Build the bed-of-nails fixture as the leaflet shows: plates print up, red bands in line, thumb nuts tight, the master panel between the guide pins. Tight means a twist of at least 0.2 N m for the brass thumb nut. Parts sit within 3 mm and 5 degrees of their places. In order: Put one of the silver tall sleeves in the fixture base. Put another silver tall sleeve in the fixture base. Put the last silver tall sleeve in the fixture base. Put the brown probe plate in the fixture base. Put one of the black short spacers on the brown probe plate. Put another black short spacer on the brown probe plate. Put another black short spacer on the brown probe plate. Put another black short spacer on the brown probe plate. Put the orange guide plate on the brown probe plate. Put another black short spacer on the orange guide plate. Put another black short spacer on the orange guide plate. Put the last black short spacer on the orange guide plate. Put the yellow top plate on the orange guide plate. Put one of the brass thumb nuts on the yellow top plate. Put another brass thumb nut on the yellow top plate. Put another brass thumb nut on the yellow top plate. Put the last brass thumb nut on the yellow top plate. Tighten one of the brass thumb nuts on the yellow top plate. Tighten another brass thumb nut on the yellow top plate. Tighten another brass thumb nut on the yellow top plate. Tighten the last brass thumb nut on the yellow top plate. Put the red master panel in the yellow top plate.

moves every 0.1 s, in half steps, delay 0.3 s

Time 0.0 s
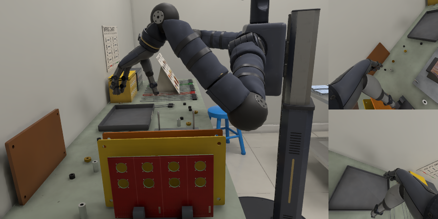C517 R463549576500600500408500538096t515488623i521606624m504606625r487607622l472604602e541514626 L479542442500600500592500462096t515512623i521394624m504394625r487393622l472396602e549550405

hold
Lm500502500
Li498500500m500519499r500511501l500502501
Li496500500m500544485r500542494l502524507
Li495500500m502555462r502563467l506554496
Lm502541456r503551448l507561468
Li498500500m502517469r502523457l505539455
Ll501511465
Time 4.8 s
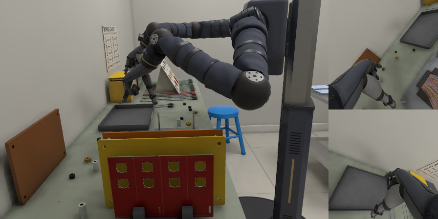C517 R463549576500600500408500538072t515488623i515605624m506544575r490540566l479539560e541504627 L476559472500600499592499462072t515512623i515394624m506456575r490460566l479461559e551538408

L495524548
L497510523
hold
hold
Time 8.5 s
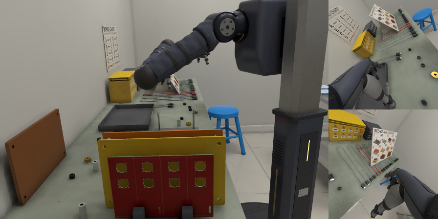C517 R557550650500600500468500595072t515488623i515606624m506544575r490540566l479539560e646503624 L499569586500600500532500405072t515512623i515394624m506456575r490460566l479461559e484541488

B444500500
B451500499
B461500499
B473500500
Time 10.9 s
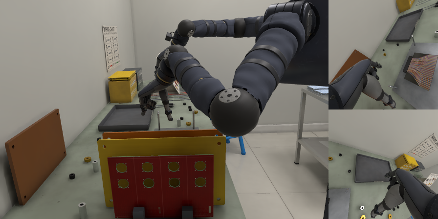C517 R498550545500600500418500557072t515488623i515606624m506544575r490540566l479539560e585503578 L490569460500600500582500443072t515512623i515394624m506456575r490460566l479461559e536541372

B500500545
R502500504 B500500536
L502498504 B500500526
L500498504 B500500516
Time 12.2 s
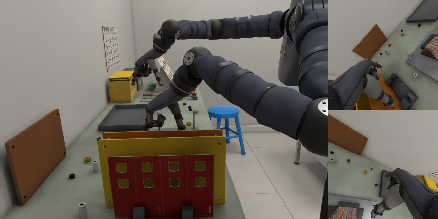C517 R481550507500600500405500532072t515488623i515606624m506544575r490540566l479539560e556503562 L497569423500600500595500468072t515512623i515394624m506456575r490460566l479461559e565541350

R514514478480502494500
R520518471474502490500e507516510
R525518463466502487500e508514512
R531516456459504486500e512522517
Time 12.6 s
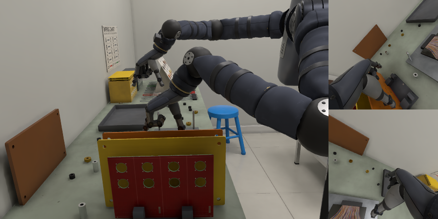C517 R482551506502600495405503532072t515488623i515606624m506544575r490540566l479539560e556505563 L497569423500600500595500468072t515512623i515394624m506456575r490460566l479461559e564541351

R535512451452506482500e515530519
R540504447447508480500e514532518
R543496444441512476500e518534520
R545484443435516472500e524540524
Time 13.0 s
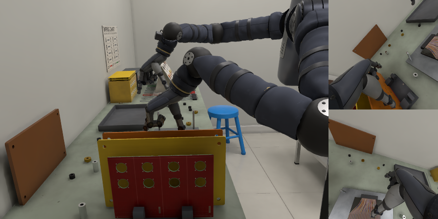C517 R488554496510595470407520532072t515488623i515606624m506544575r490540566l479539560e558509566 L497569423500600500595500468072t515512623i515394624m506456575r490460566l479461559e565541351

R544470447431518467500e526542524
R541456453427520465500e528542523
R536444462423522460500e533544525
R531432475419526455500e538546527
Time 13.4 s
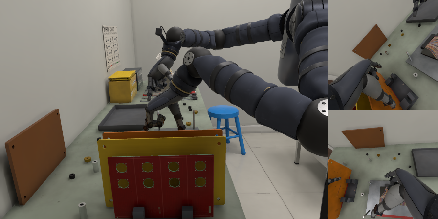C517 R497553482520570431416548524072t515488623i515606624m506544575r490540566l479539560e562517570 L497569423500600500595500468072t515512623i515394624m506456575r490460566l479461559e564541351

R521420493419530451500e543548527
R511414510416530445500e546548525
R500414530415530442500e550546524
R489416553415532437500e554546524
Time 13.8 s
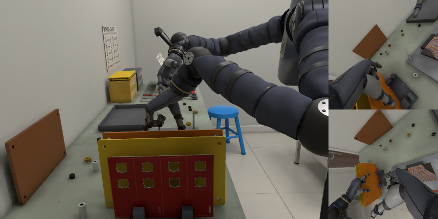C517 R505538472518514403438578500072t515488623i515606624m506544575r490540566l479539560e569526576 L497569423500600500595500468072t515512623i515394624m506456575r490460566l479461559e564541351

R481424574414532435500e558546522
R473436595413532432500e560542521
R465450612412532430500e562536521
R462464626410534431500e560534517
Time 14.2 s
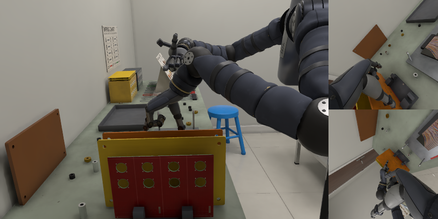C517 R504517479486452414470585457072t515488623i515606624m506544575r490540566l479539560e580535581 L497569423500600500595500468072t515512623i515394624m506456575r490460566l479461559e565541351

R464480636410534431500e559530515
R467498642410534431500
R475514645410534431500
R485530638411534433500
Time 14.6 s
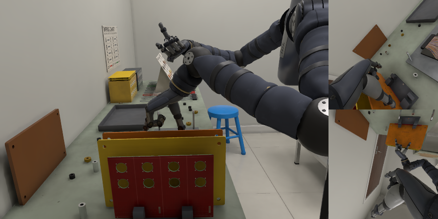C517 R495504505436431466491550414072t515488623i515606624m506544575r490540566l479539560e593542586 L497569423500600500595500468072t515512623i515394624m506456575r490460566l479461559e565541351

R499542625417534436500e544518505
R515552607422532438500e540518502
R528558586427528440500e535512504
R539560568434526444500e530508504
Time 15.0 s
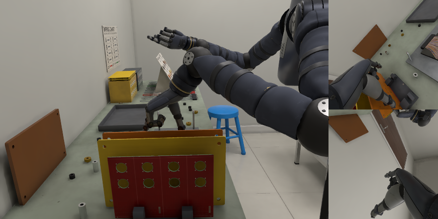C517 R489508538407471523478492403072t515488623i515606624m506544575r490540566l479539560e604545589 L497569423500600500595500468072t515512623i515394624m506456575r490460566l479461559e565541351

R550560552439524446500e529506502
R558558537443522446500e528502503
R565554523449518449500e526500504
R571550512456516450500e524500505
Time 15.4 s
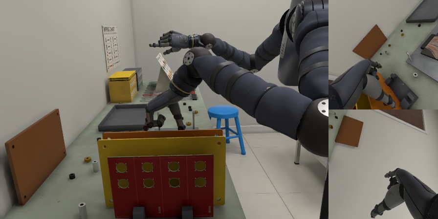C517 R495523559415532542447459425072t515488623i515606624m506544575r490540566l479539560e613548590 L497569423500600500595500468072t515512623i515394624m506456575r490460566l479461559e564541351

R574544504461514452500e521500504
R574536498465512456500e520498504
R572530494470512458500e518498505
R571526492476510460500e515496504
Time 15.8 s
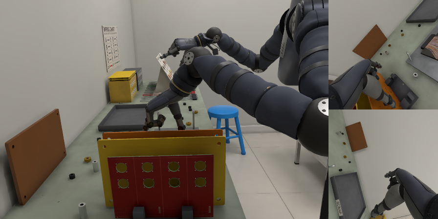C517 R510537564442576530422460451072t515488623i515606624m506544575r490540566l479539560e619548591 L497569423500600500595500468072t515512623i515394624m506456575r490460566l479461559e565541351

R567520492480506465500e514496502
R562514492484506468500e512498503
R556510493486506473500e508496503
R547508492489504476500e508498503
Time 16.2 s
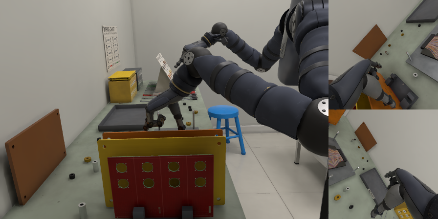C517 R527545562471595514409477466072t515488623i515606624m506544575r490540566l479539560e624548592 L497569423500600500595500468072t515512623i515394624m506456575r490460566l479461559e565541351

R538506496491502480500e505496502
R530502498493500485500e505496502
R521502497498500490500e503498501
R510502498499500494500e498500501
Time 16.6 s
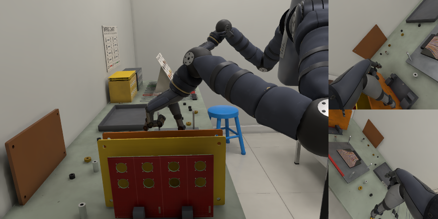C517 R541548560492600503404493472072t515488623i515606624m506544575r490540566l479539560e627547593 L497569423500600500595500468072t515512623i515394624m506456575r490460566l479461559e564541351

R504500498
hold
hold
hold
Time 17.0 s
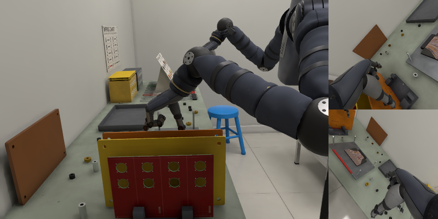C517 R546549559500600500404500472072t515488623i515606624m506544575r490540566l479539560e628547593 L497569423500600500595500468072t515512623i515394624m506456575r490460566l479461559e565541351

R494506483t500508501i500492501 L489490505500502500500t500492501i500508501
R486514463t500512501i500489501 L472480510500504500500t500488501i500511501
R474522437500498500500t500512501i500487501 L441484520500510500500t500488501i500513501
R467530416500496500500t500512500i500487500 L413490530500518500500t500487500i500513500
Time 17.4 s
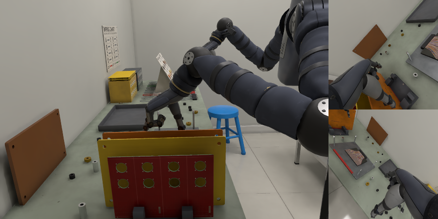C517 R546549559500600500404500472072t515488623i515605624m506544575r490540566l479539560e628547593 L496568423500600500595500467072t515512623i515395624m506456575r490460566l479461559e564541351

R462534405500494500500t500513500i500486500 L399494534500524500500t500487500i500514500
R463536403500494500500t500513500i500487500 L398498537500528500500t500487500i500513500
R465534402498494501500t500512500i500487500e435540442 L399504539501532502500t500488500i500513500
R465532402499494503500t500511500i500489500 L402512540501532502500t500489500i500511500
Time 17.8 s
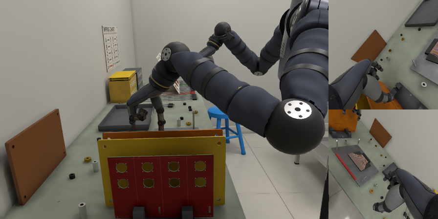C517 R540554543500600500405500470047t515504624i515587625m506544575r490540566l479539560e618551589 L482565428500600499591500458046t515496624i516413625m506456575r490460566l479461559e554543357

R463534403501492502500t500509500i500495500 L404526541501532502500t500491500i500505500
R463534403500492500500t500498500 L409540543501532502500t500502500
R464534404498492501500t500502499i500494499m500500499r500500499l500500499 L420558542501532502500t500498499i500506499m500500499r500500499l500500499
R466534404498492501500t500502500i499498500r500500499l501500500 L433572541501530502500t500498500i499502500m500500499r500500499l501500500
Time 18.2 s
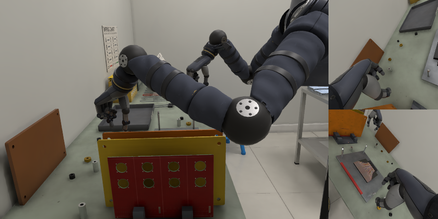C517 R532562522500600500406500465024t515519624i516572625m506544575r490540566l479539560e603559577 L460567437501600499578499438024t515481624i516428625m506456575r490460566l479461559e538545373

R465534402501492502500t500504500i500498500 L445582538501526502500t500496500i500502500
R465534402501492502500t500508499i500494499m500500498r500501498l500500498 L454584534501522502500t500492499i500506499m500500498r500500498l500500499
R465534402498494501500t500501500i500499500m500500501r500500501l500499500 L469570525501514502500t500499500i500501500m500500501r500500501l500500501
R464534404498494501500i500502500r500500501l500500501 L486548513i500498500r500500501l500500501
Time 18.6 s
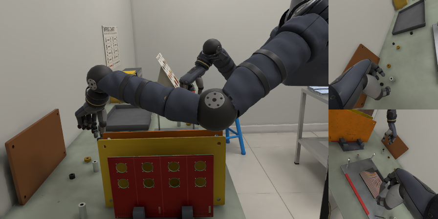C517 R523570500501600500409501459020t515521624i515569625m506544574r490540566l479539559e591564563 L443580446501600500562499421020t515478624i515431625m506456574r490460566l479461559e527544390

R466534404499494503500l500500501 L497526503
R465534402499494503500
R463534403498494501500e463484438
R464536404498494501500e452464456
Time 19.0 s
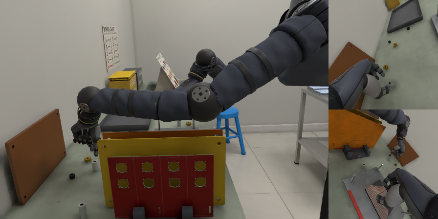C517 R515578478500600500411501454018t515524624i516569625m506544574r490540566l479539560e582565547 L437593451501600500555499416017t515476624i516431625m506457574r490460566l479461560e522543404

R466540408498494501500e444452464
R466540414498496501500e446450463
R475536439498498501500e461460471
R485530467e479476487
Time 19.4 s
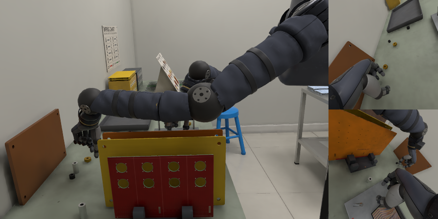C517 R507586457500600501413501450019t515523624i516570625m506544574r490540566l478539560e573561533 L438594450500600500555500416018t515476624i516430625m506456574r490460566l479461560e523543404

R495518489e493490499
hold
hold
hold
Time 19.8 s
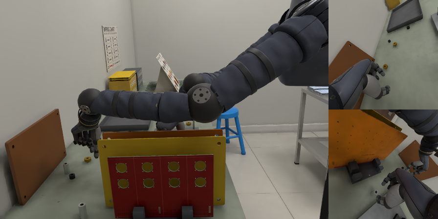C517 R502593445500600501414501449019t515523624i516570625m506544574r490540566l478539560e564553527 L438594450500600500555500416018t515477624i516430625m506456574r490460566l479461560e523543404

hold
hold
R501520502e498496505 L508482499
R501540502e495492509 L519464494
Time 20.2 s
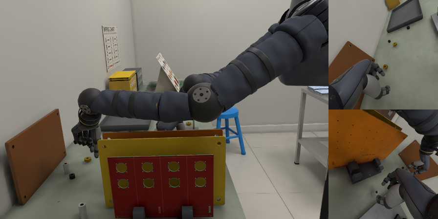C517 R502593445500600500414500449019t515523624i516570625m506544574r490540566l478539560e564552527 L438594450500600500555500416018t515477624i516430625m506456574r490460566l479461560e523543404

R503542501e492490508 L540444482
R502538499t500505500i499498500e492490506 L562430477
R500526500i499497500e496496502 L574424474
R500514500t500505500e502502499 L579426471
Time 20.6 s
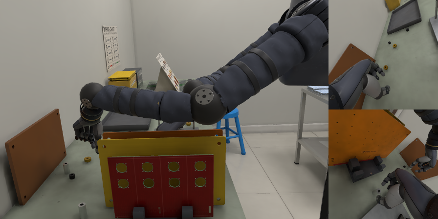C517 R502599445500600500414500449019t515523624i516570625m506544574r490540566l478539560e564551528 L440588450500600500555500416018t515477624i516430625m506456574r490460566l479461560e524544400

Rt500504500i500496500e502502499 L579426471
Rt500504500i500496500 L579428471
R500500500t500504500i500496500 L580430469
Rt500504500i500496500 L583432465
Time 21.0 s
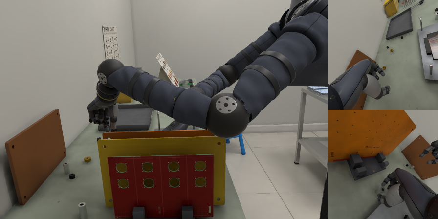C517 R502604445500600500414500449013t515528624i515568625m506544574r490540566l478539560e563550528 L457572443499600500555500416018t515477624i516430625m506456574r490460566l479461560e531545384

Rt500504500i501496500 L585438460
R500494500t500504500i501496500 L585446455
R500470500t500501500i500499500e483474512 L587458450
R501448502t500505498i500495498m500500499r500500499l501500499e473458519 L586468446
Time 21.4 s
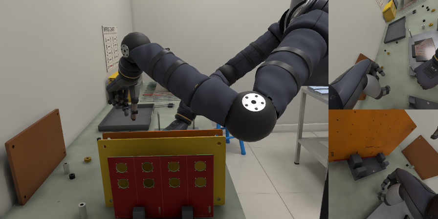C517 R502604445500600500414500449006t515533624i515563625m506544574r490540566l478539560e563550528 L474557436499600500555500416018t515477624i516430625m506456574r490460566l479461560e539541369

R502448510t501510497i501490497m500500497r500500497l501500497e481468522 L566482455e564462443
R508460523t501512496i502488496 L543494470
R512460552m500500497r500500497l501500497 L519500485
R517456578t501512496i502488496m500500497r500500497l501500498 L505500496500500500500
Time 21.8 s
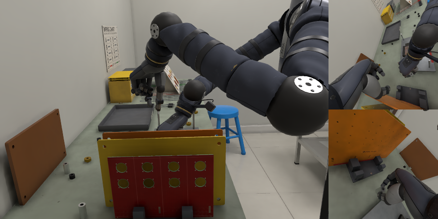C517 R503597445500600500414500449004t515534624i515562625m506544574r490540566l479539559e560546530 L493548425499600500555500416018t515477624i516430625m506456574r490460566l479461560e552532352

R521454591m500500497l500500498
R523454595m500500497r500500497l500500498e517476593
R524454592e525478590
R524456592m500500497r500501497l500501498e535488583
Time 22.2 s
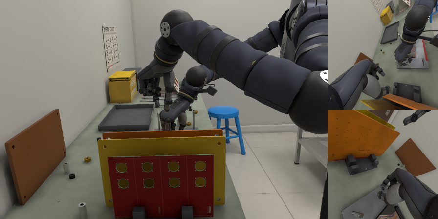C517 R506587458500600500414500449003t516535624i516561625m506544570r490540562l479539556e560543542 L496548422499600500555501416018t515477624i516430625m506456574r490460566l479461560e559529347

R523458595
R524458597m500500497r500501498l500501498
R524458597
R524458597m500500497r500501498l500501499
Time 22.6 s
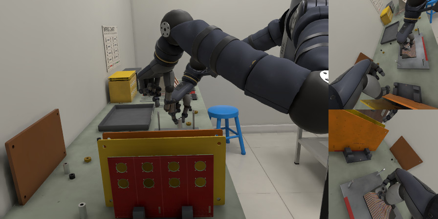C517 R511578478500600500414499449003t516535624i516561625m506544567r490540559l479540553e566539562 L496548422499600500555500416018t515477624i516430625m506456574r490460566l479461560e559529347

R524456597
R523456595
R523458595m500501499r499502499l500501499e561456563
R523458595
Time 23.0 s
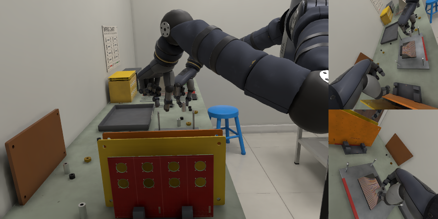C517 R516568500500600500414499449003t516535624i516561625m506544564r490541557l478541552e577534579 L496548422499600500555500416018t515477624i516430625m506456574r490460566l479461560e559529347

R523456595
R523456595
R524458592
R521462587
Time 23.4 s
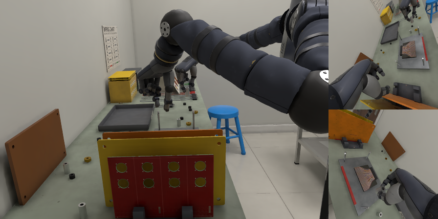C517 R522559521500600500414500449004t516535624i516561625m506545562r490543556l478542551e591525593 L496548422499600500555500416018t515477624i516430625m506456574r490460566l479461560e559529347

R517470567
R511480543
R503490521
hold
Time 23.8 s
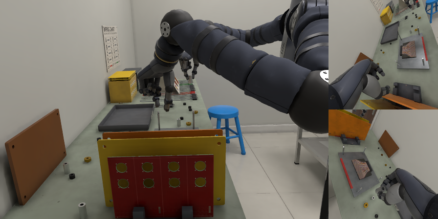C517 R527550540500600500414499449004t516535624i516561625m506545562r490543555l478542551e607518602 L497548422499600500555500416018t515477624i516430625m506456574r490460566l479461560e559529347

R500500500
hold
hold
B500500490
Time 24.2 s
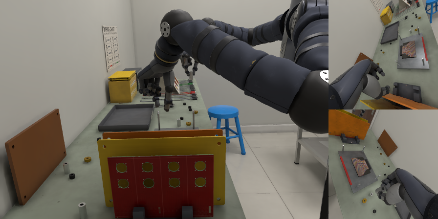C517 R528548544500600500414500449004t516535624i516561625m506545562r490543555l478542551e611516603 L496548422499600500555500416018t515477624i516430625m506456574r490460566l479461560e559529347

B500500474
R502500504 L500500504 B500500456
L501500506500502500500 B500500444
B500500438
L501500502 B500500440
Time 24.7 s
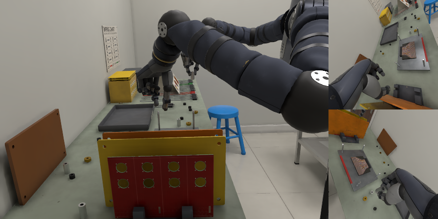C517 R530548547500600500412500452004t516535624i516561625m506545562r490543555l478542551e616516604 L495548426499600500552501415018t515477624i516430625m506456574r490460566l479461560e555529350

B500500447
B500500461
R499500498 B500500479
L500500496
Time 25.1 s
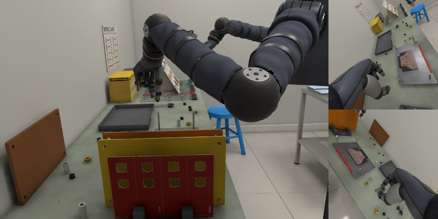C517 R547548564500600500405500468004t516535624i516561625m506545562r490543555l478542551e641516604 L490548452500600500535500406018t515477624i516430625m506456574r490460566l479461560e535529365

R497500497
hold
hold
hold
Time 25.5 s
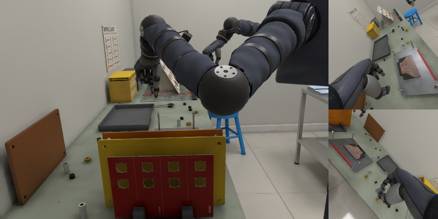C517 R555548570500600500403500476004t516535624i516561625m506545562r490543555l478542551e652516602 L490548462499600500528500404018t515477624i516430625m506456574r490460566l479461560e528529372

hold
hold
hold
R500504500 L500504500
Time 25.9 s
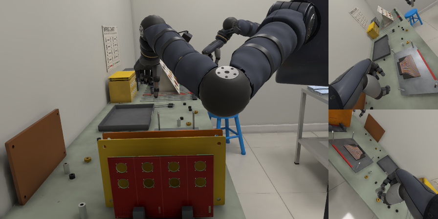C517 R554548570500600500403500475004t516535624i516561625m506545562r490543555l478542551e651516602 L490548461500600500528501404018t515477624i516430625m506456574r490460566l479461560e528529372

R500516500e500516500 L500516500e500516500
R500532500e500534500 L500532500e500534500
R500544500e500542500 L500544500e502544499
R500550500e502544499 L500550500e502544499
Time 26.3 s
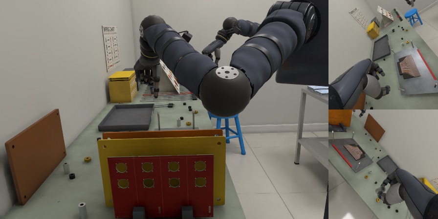C517 R554548569500600500403500475004t516535624i516561625m506545562r490543555l478542551e651516602 L490549461500600500528501404018t515477624i516430625m506456574r490460566l479461560e528530372

R500548500e502544499 L500548500e502544499
R500542500e500542500 L500542500e500542500
R500538500e500540500 L500538500e500540500
R500538500e500540500 L500538500e500540500
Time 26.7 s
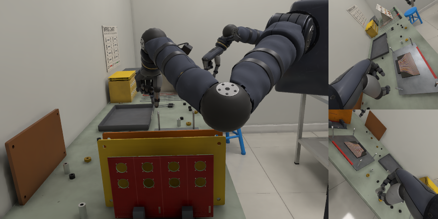C517 R554558570500600500403500475004t516535624i516561625m506545562r490543555l478542551e652525602 L490558461500600500528501404018t515477624i516430625m506456574r490460566l479461560e528538372

R500532500e498536501 L500532500e498536501
R500516500e498526501 L502518499e496524500
hold
L500498500
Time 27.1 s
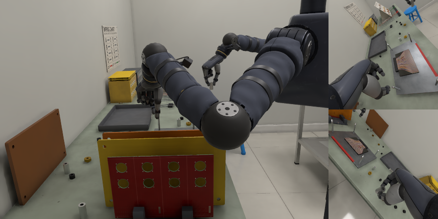C517 R554567570500600500403500475004t516535624i516561625m506545562r490543555l478542551e652534602 L490567461500600500528501404018t515477624i516430625m506456574r490460566l479461560e528547372

R502502499
hold
hold
Le500478491
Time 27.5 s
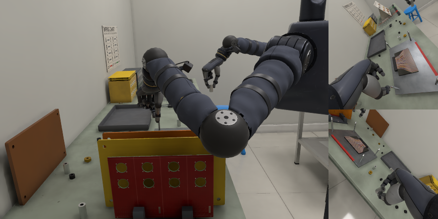C517 R554569570500600500403500475004t516535624i516561625m506545562r490543555l478542551e651537602 L490569461499600500528501404018t515477624i516430625m506456574r490460566l479461560e528550372

Le501448478
Le501432473
Le502426475
Le501426482
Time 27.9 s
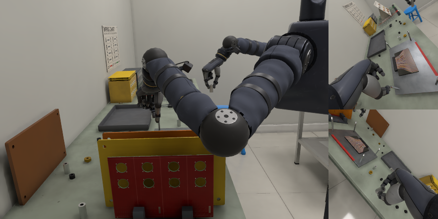C517 R554569570500600500403500475004t516535624i516561625m506545562r490543555l478542551e651537602 L490569461500600500528500404018t515477624i516430625m506456574r490460566l479461560e528549371

Le502434486
Le501456493
hold
L500500500
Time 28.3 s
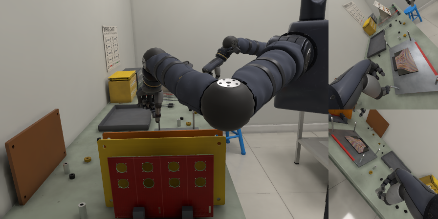C517 R554569570500600500403500475004t516535624i516561625m506545562r490543555l478542551e651537602 L490569461499600500528500404018t515477624i516430625m506456574r490460566l479461560e528533366

hold
hold
hold
hold
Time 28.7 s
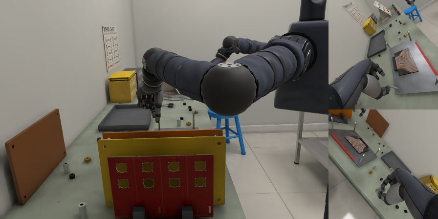C517 R554569570500600500403500475004t516535624i516561625m506545562r490543555l478542551e651537602 L490569461499600500528500404018t515477624i516430625m506456574r490460566l479461560e528527366

Re502494499 L500502500e500492500
Re502490499 Le502484499
Re504488498 Le502482499
Re504488498 Le500482500
R500502500e504484498 Le500480500
Re504482498 Le500480500
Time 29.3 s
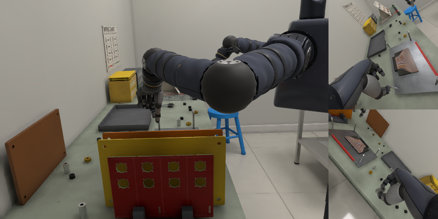C517 R554569570500600500403500475004t516535624i516561625m506545562r490543555l478542551e652536602 L490569461499600501528501404018t515477624i516430625m506456574r490460566l479461560e528525366

Re505480498 Le500480500
Re505478496 Le501482502
Re505476496 Le503482501
Rt502512496e505474496 Le503484501
